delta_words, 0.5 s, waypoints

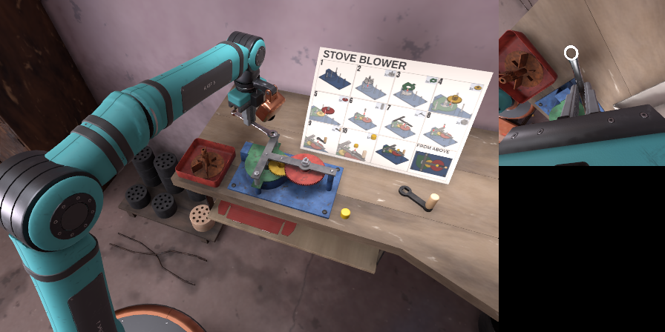R -49 679 731, -2 100 0, 68 2 74, 12. Camera 1583, -6 77 63, 100 7 0

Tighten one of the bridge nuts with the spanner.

R right 44 down 1 away 24 cw 30 tipright 1 close 12
